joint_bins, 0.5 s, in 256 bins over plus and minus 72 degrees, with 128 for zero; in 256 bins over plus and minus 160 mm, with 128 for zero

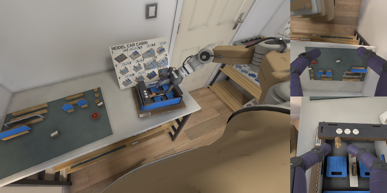R joints 67 69 -90 83 -38 35 129, 417 -342 154, 25 71 -65, 95 -31 2, 26, tips 0 -22 146, 0 21 147. L joints 10 143 49 129 -76 74 68, 179 294 504, 0 1 -100, 4 100 1, 60, tips 0 39 146, 0 -38 146. Torso joints 586. Base. Head -31 52. Camera 79 -44 649, 53 -32 -78, -52 -85 0

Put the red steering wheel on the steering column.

128 128 128 129 128 128 128 54 128 128 128 128 128 128 128 128 128 128 128 128 128 122 128 128 128 128 128 128 128 146 199 145 128 128
